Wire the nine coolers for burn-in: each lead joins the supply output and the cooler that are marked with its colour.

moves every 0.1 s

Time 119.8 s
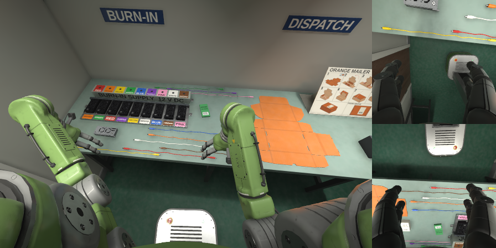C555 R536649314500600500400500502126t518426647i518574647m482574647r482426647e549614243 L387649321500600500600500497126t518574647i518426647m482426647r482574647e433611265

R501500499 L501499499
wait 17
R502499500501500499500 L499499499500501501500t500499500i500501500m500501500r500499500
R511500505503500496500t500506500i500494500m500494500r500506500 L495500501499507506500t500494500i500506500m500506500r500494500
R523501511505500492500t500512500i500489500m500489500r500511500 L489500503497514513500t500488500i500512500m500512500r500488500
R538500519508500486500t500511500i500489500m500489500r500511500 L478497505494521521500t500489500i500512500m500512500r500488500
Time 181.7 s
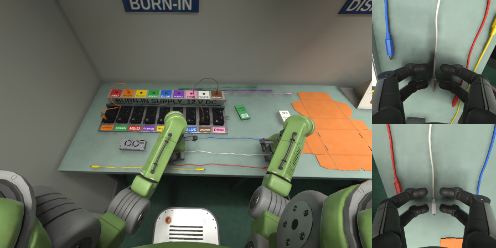C555 R602676324500600500503500600020t519482631i518518630m482518631r482482630e560626260 L490676328500600500509500400020t518518630i518482631m482482631r482518630e457628259

R499509499 L499509500
R500507499 L500507500
hold
R499502499
L499502499
Rt500502501i500498501m500498501r500502501 Lt500498500i500502500m500503500r500498500
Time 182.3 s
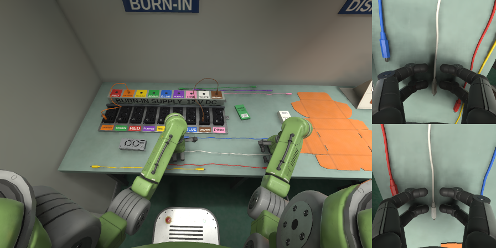C555 R602679325500600500503500600020t519482630i518518630m482517630r482482630e560627260 L490679328500600500509500400020t518518630i518482630m482482630r482518630e457629260

Rt500504501i500496501m500496501r500504501 Lt500496500i500505500m500505500r500496500
Rm500495500r500505500
Rt500504500i500495500m500495500r500505500 Lt500497501i500504501m500504501r500496501
Rt500503500i500495500m500495500r500505500 Lt500497501i500504501m500504501r500496501
Rt500503500i500495500m500495500r500505500 Li500504501m500504501r500496501
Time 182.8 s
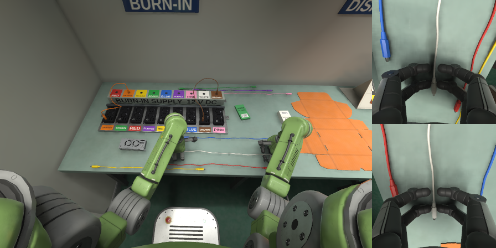C555 R602679325500600500503500600009t519487630i518512630m482512630r482487630e560627260 L490679329500600500509500400010t518513630i518487630m482487630r482513630e457629260

Rt500503500i500495500m500501500r500499500 L500502498t500497500i500505500m500505500r500495500
Rt500503500i500495500m500501500r500499500 Lt500496500i500505500m500499500r500501500
Rt500504500i500495500 Lt500496500i500505500m500499500r500501500
Ri500496500 Lt500496500i500505500
Rt500504500i500495500 Lt500496500i500505500
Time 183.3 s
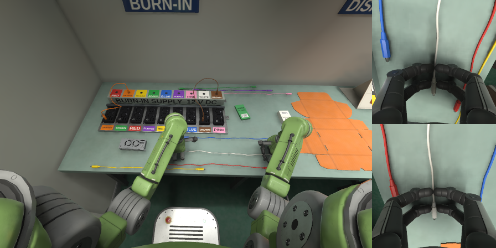C555 R602679325500600500503500600000t519491630i518507630m482512630r482487630e560627260 L490679328500600500509500400000t518509631i518493631m482488631r482513630e457629260

Rt500504500i500495500 Lt500496500i500505500
Rt500499500i500499500 Lt500500499i500502499m500501499r500499499
Rt500507495i500489493m500489494r500511494 Lt500493494i500513491m500513493r500488493
Rt500514490i500479484m500478486r500522486 Lt500486489i500522483m500523485r500478485
Rt500519486i500473477m500473479r500527479 Lt500481485i500528476m500527479r500473479
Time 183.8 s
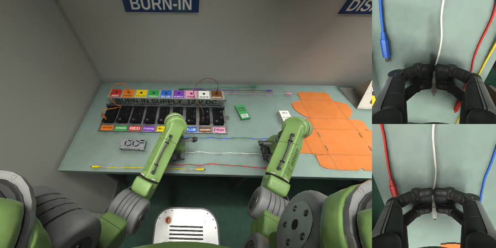C555 R602679325500600500503500600000t519493630i518506630m482510629r482489629e560627260 L490679328500600500509500400000t518507630i518495630m482490629r482511629e457629259

R499501498 L499500498i500527478r500474481
R499496498m500475481r500526481 L500496498m500525481
R498491499 L501491499t500482487
R497485499 L502485499t500482486
R497483499 L502484499i500527477
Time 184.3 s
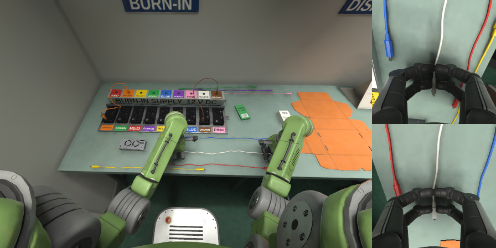C555 R601676324500600500503500600000t519494629i518505629m482510629r482490629e560625260 L490676328500600500509500400000t518507630i518495630m482490629r482510629e457628259

R497488499 L501488499
R498494499 L500494499
hold
hold
Lm500526481
hold
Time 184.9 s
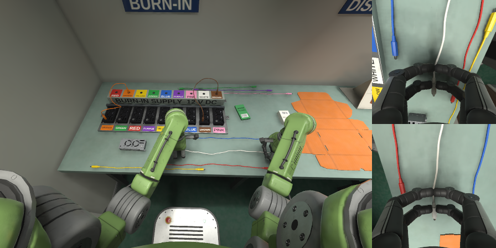C555 R600672324500600500503500600000t519494629i518505629m482510629r482490629e560624260 L491672328500600500509500400000t518507630i518495630m482491629r482510629e458626260

Lt500482486
Lm500526480
R498492500 L500492500
R495480501501501500500 L501480501500499499500
R488466508503505504500 L495467508502495496500
R479455519505511509500 L486455518505491491500
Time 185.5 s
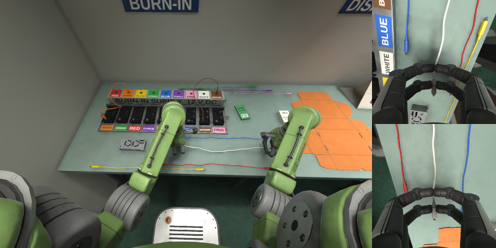C555 R596662327496600503509497600000t519494629i518505629m482510629r482490629e560620261 L490662331504600503514502401000t518507630i518495631m482491629r482510629e457622261

R473450528507515513500e503480508 L478451526508487487500e493488508
R470451533509517515500e504491509 L473452532509484485500e491491511
R470453535509518516500e505495509 L471453534509483485500e491490513
R471453535509519517500 L471453534509483485500e490489514
R471453534509519517500 L471454532510483485500
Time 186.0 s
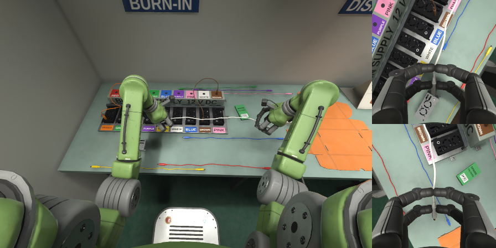C555 R580636346474593525544489589000t519494629i518505629m482510629r482490629e563611268 L476636349528593524545509411000t518507630i518495631m482491629r482510629e453616267

R471452532509518516500e503490512 L471453530510483485500
R471451529510518516500e502497512 L472452528509484485500
R472450528510518516500e501497510 L472450526509484486500
R473449526509517515500e499496511 L473449525509484486500e486491517
R474448524509517515500 L473448523509485486500
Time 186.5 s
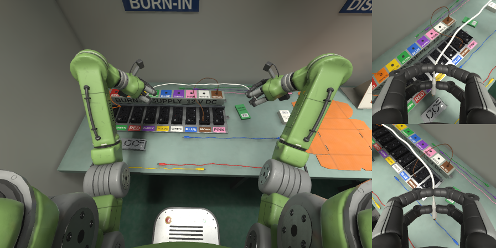C555 R565607363462578550573493568000t519494629i518505629m482510629r482490629e564604274 L461607366541577549572506430000t518507630i518495631m482491629r482510629e446608276

R474446522509517514500 L474448521509485487500
R474445520509516514500 L475447519509485487500
R481460513507512510500 L481460513507489490500
R492482504 L491482505
R500496500502501501500m500474481
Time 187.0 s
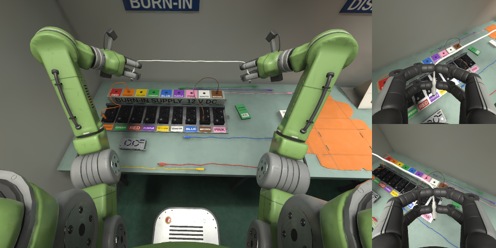C555 R556587371462565566586499551000t519494629i518505629m482510629r482490629e562600277 L452588374543564564583499445000t518507630i518495631m482491629r482510629e440602281

R502500499501500501500
hold
hold
B501499500
B502498500
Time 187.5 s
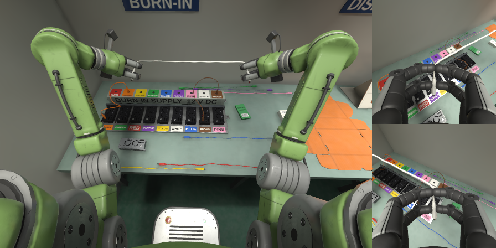C555 R556588371461564566586500551000t519494629i518505630m482510629r482490629e562601277 L452588374542564564583500445000t518507630i518495631m482491629r482510629e440602281

B503497500
L501499499 B504496500
B505495500
B506494500
B507493500
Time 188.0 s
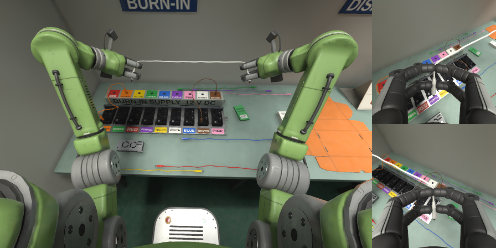C555 R556588371461564566586500551000t519494629i518505629m482510629r482490629e561601277 L452588374542564564583500445000t518507630i518495631m482491629r482510629e440602281

B507493500
B507493500
B507493501
B507493501
B507494500
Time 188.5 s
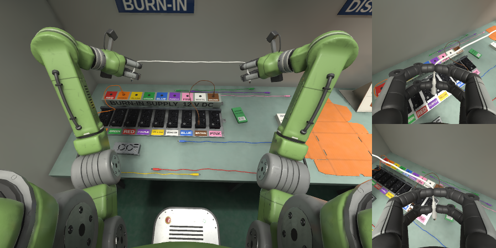C555 R556588371461564566586500551000t519494629i518505629m482510629r482490629e561601277 L452588373542564564583500445000t518507630i518495631m482491629r482510629e440602280

B506494500
B506494500
B505495500
Ri500474478 B504497500
B503498500
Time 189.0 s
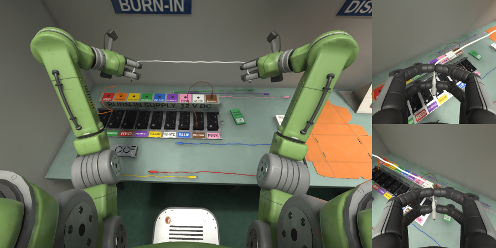C555 R556588371461564566586500551000t519494629i518505629m482510629r482490629e561601277 L452588373542564564583500445000t518507630i518495631m482491629r482510629e440602280

B502498500
hold
hold
R500500498 L502499499
R500504497 L509501504502501499500
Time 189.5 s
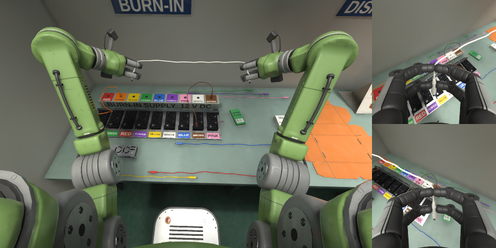C555 R556588371461564566586500551000t519494629i518505629m482510629r482490629e561601277 L452588374542564564583500445000t518507630i518495631m482491629r482510629e440602281

R501509496499499499500 L520504510504502497500
R502514495498498499500 L534507518505502495500
R503519494498498499500 L545508524507503494500
R504522492498498499500 L550509526508504494500
R503522492498498499500 L550509525509504494500
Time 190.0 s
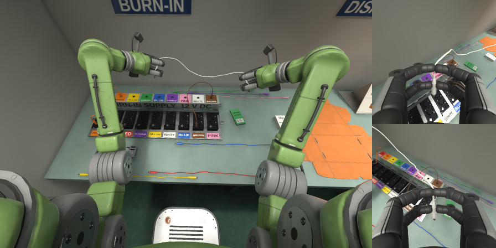C555 R557598368460567563584500554000t519494629i518505629m482510629r482490629e561604273 L475592386552553567580499440000t518507630i518495631m482491629r482510629e446608284

R503522492498498498500 L549509525509503493500
R503522492498498498500 L549510526509503493500
R502522492498498499500 L549510526509504493500
R502522492498498499500 L549511526509504493500
R502522492498498499500 L547517525509503493500
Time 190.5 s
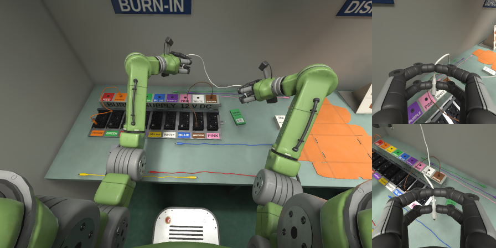C555 R558611364460570559582500557000t519494629i518505629m482510629r482490629e560610269 L502598401562535570575499434000t518507630i518495631m482491629r482510629e455613289

R503522492497498498500 L543523523510503493500
R503521492497498498500 L536535518510503492500
R502522493498498499500 L526546512510502491500
R502522492498498499500 L514554506509501492500
R502521492498498498500e501521501 L503558502508500492500e500514495
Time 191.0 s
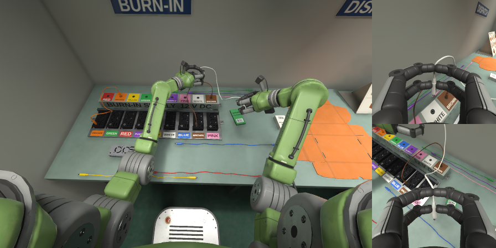C555 R560623360460574554580500560000t519494629i518505629m482510629r482490629e559614265 L517620409569514571572500430000t518507630i518495631m482491629r482510629e459623289

R502521492498498498500 L499560499508499492500
R502521493498498499500 L498558499507499494500
R501517494498498499500 L502544502505500496500
R501512495 L505528505
R501506497 L505515505
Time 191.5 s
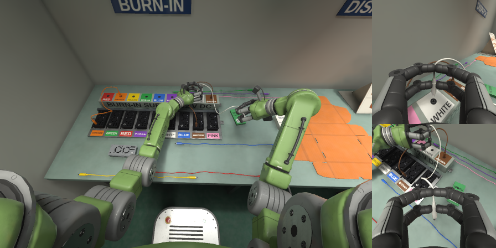C555 R561632357460576551578500562000t519494629i518505629m482510629r482490629e559621263 L518644410569502572572500431000t518507630i518495631m482491629r482510629e459630289

R500503498 L504507503
L502503500
L501500499
hold
hold
hold
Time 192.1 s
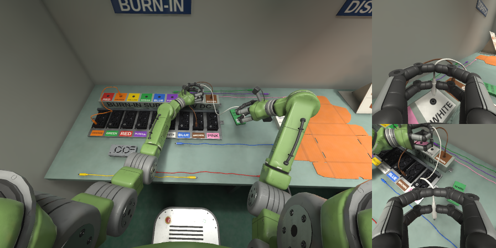C555 R561633357460576551578500562000t519494629i518505629m482510629r482490629e558621263 L520645411569502572572500431000t518507630i518495631m482491629r482510629e460629291

Re499495499 L499504500501500501500e501491505
L500509500
L500509500
L500508499
L499504499501500500500
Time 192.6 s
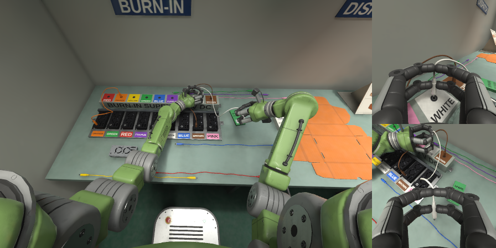C555 R561635357460576551578500562000t519494629i518505629m482510629r482490629e558621262 L520651412569502572572501431000t518507630i518495631m482491629r482510629e461629293

L499505498
L499506499
L499509498
L499510498
L499511498
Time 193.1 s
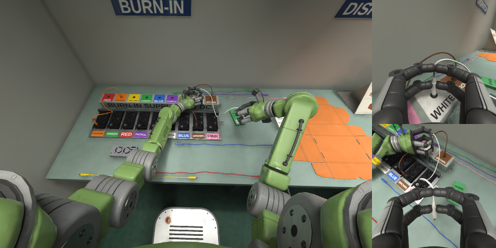C555 R561635358460576551578500562000t519494629i518505629m482510629r482490629e558621263 L520653412569501572572502431000t518507630i518495631m482491629r482510629e461629295

hold
Li500528476
hold
hold
L498513497
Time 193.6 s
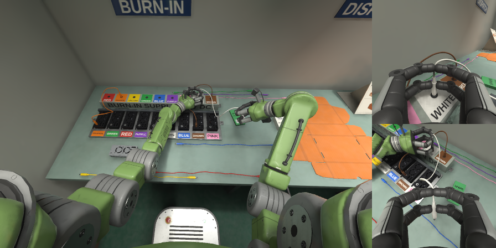C555 R561635358460576551578500562000t519494629i518505629m482510629r482490629e558622264 L520653413569501572572502431000t518507630i518495631m482491629r482511629e461629296

L498516496
L498518495
L499517496
L499520496
L498523496
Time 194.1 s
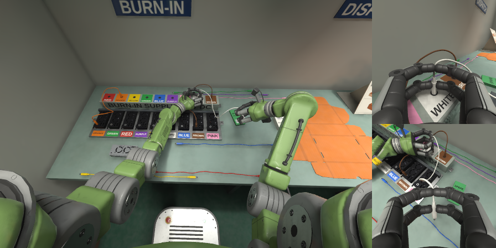C555 R561634358460576551578500562000t519494629i518505629m482510629r482490629e558622264 L520655413569500572572503431000t518507630i518495631m482491629r482511629e461628298

L498523496
hold
hold
R490502503501499501500 L499511497
R479503504503498503500 L500501498i500527476m500525481
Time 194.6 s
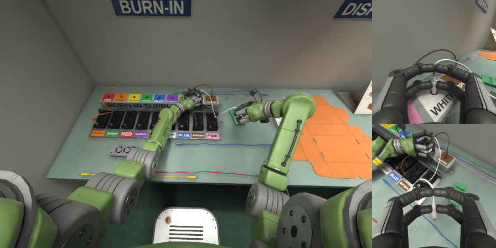C555 R558635358458575552578500563000t519494629i518505629m482510629r482490629e558622263 L519655412569502572572502431000t518507630i518495631m482491629r482510629e461629297

R466503504506497506500 L500499499t500488490i500519484m500519487r500481487
R456502502508497508500 L498498497t500501497i500502495m500504497r500495497
R452503500509496509500 L490490490500500500500t500510500i500489499m500492501r500506501
R451503500509496510500 L482477485499500501500t501511501i500486500m500490501r500508501
R451502500509496510500 L479457489497500502500t501511502i500486502m500490501r500508501
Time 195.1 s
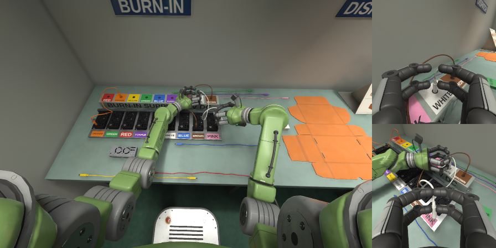C555 R534636359444559558574502568000t519494629i518505629m482510629r482490629e552628253 L515648407569505572572501431015t518516630i518485630m482484630r482516630e458632288

R450502500510496509500 L480444495494500504500t500504501i500493501m500495501r500505501
R451504501510496509500 L484438498493500506500i500499500r500501500
R452505502509496510500 L485438498492500507500t500499500i500501500m500501500
R452505502509496510500 L486439496490500508500
R452504502510496510500 L484441495490499509500
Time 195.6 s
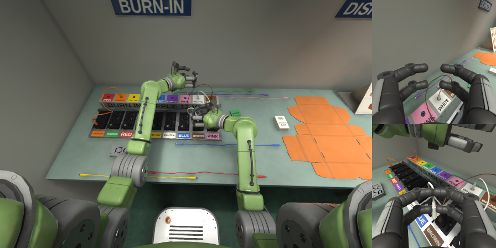C555 R507638360432539562568502573000t519494629i518505629m482510629r482490629e549633247 L506615406567524570572501431021t519519631i518482630m482482630r482518630e455621287

R452504502510496510500 L474448491490498509500
R451504501509496510500 L463458487489496509500
R451505501509496509500e499504502 L452475484489495508500e487485501
R452507502510496510500 L445488481490494507500
R461517501510496511500 L443495481491493506500
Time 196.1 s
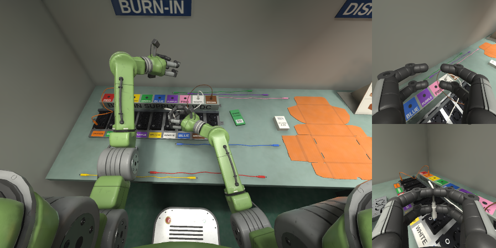C555 R481641362422514561562501579000t519494629i518505629m482510629r482490629e548637248 L481601399555547570579500438021t519518631i518482630m482482630r482518630e450610288

R471528501510498511500 L445497481492493506500
R482528504507499508500 L456498485493495505500
R490522506 L470498489495497504500
R494514505501500501500 L483499493497498503500
R497507502 L492500496498499501500
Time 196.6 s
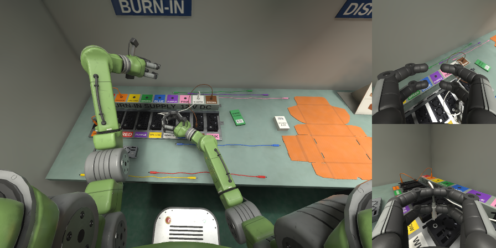C555 R473652364421502561561500579000t519494629i518505629m482510629r482490629e546642253 L463600392545557569583500445021t519518631i518482630m482482630r482518630e444607285

R499502500 L497499497
L499499498
R500500499
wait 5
R501499499 L501499498
hold
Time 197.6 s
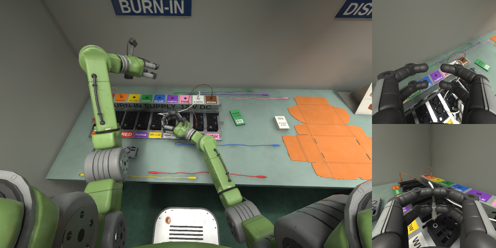C555 R472653364421502561561500579000t519494629i518505629m482509629r482490629e546642253 L462600392545557568583500445021t519518631i518482630m482482630r482518630e444606285

L501499499
hold
hold
R501504500
R501508500501500499500
R501508500
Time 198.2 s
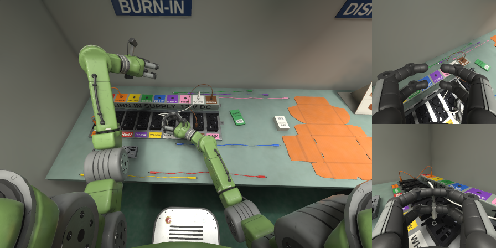C555 R473655365421502561561499579000t519494629i518505629m482510629r482490629e546642254 L462600392545557568583500445021t519518631i518482630m482482630r482518630e444606285

R500506499
R500505499
R500505499
R501506499
R501507499
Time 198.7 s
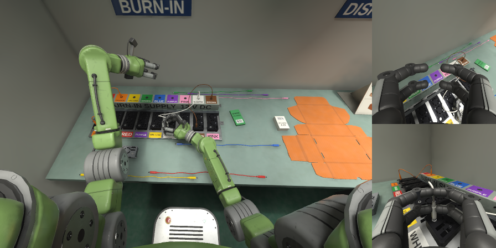C555 R473658365421502561561499579000t519494629i518505629m482509629r482490629e545643254 L462600392545557569583500445021t519518631i518482630m482482630r482518630e444606285

R501508499
R501508498
R501508498
hold
hold
hold
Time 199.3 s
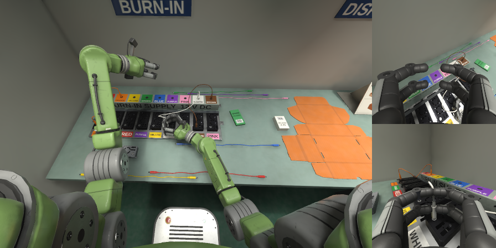C555 R473659365421502561561498579000t519494629i518505629m482509629r482490629e545643255 L462600393545557569583500445021t519518631i518482630m482482630r482518630e444606286

R501509498
R502511498
R502512497
R501511497
R501514497
